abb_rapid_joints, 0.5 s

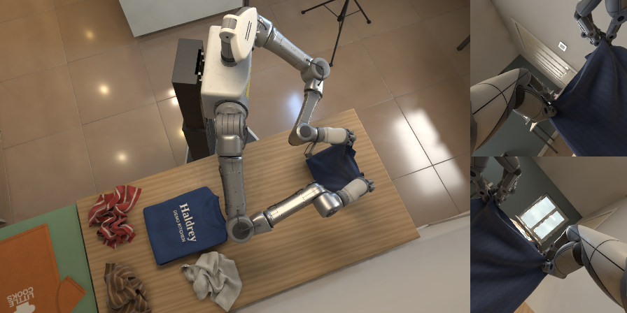R joints 9 67 -15 118 55 -16 -2, 653 -363 1071, 66 23 -72, 53 54 66, 0, tips 17 40 135, 27 53 135, 7 54 136, -11 51 131. L joints 67 1 -83 95 -14 -113 82, 586 -173 1070, 66 22 -72, -75 11 -65, 2, tips 16 -38 135, 27 -55 136, 6 -58 137, -11 -52 132. Torso joints 781. Base. Camera 142 -770 2459, -3 33 -94, 100 9 0
T_ROB_R: MoveAbsJ [8.8,66.8,-14.9,118.0,55.2,-16.0,-1.8], vmax, fine, tool0;
T_ROB_R: g_MoveTo 0.0;
T_ROB_R: Set_thumb [16.7,39.6,134.5];
T_ROB_R: Set_index [26.8,52.8,135.3];
T_ROB_R: Set_middle [6.8,54.2,136.2];
T_ROB_R: Set_ring [-11.2,51.1,131.2];
T_ROB_L: MoveAbsJ [67.4,0.6,-83.0,94.9,-14.1,-112.7,82.5], vmax, fine, tool0;
T_ROB_L: g_MoveTo 2.0;
T_ROB_L: Set_thumb [16.4,-38.0,134.8];
T_ROB_L: Set_index [26.7,-54.7,135.9];
T_ROB_L: Set_middle [6.3,-57.7,137.5];
T_ROB_L: Set_ring [-11.3,-51.6,131.6];
Set_torso [781.2];
Set_base [0.0,0.0,0.0];

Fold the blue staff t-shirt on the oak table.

T_ROB_R: MoveAbsJ [8.6,66.7,-15.4,117.9,54.4,-15.5,-1.5], vmax, fine, tool0;
T_ROB_R: Set_thumb [19.1,62.7,125.5];
T_ROB_R: Set_index [21.5,39.5,129.8];
T_ROB_R: Set_middle [6.0,46.5,132.1];
T_ROB_R: Set_ring [-11.2,51.0,131.1];
T_ROB_L: MoveAbsJ [67.1,0.5,-83.4,94.7,-14.4,-112.6,82.8], vmax, fine, tool0;
T_ROB_L: g_MoveTo 0.0;
T_ROB_L: Set_thumb [19.3,-62.3,125.9];
T_ROB_L: Set_index [22.0,-40.1,130.0];
T_ROB_L: Set_middle [5.4,-46.8,132.2];
T_ROB_L: Set_ring [-11.3,-51.1,131.4];
Set_torso [799.0];
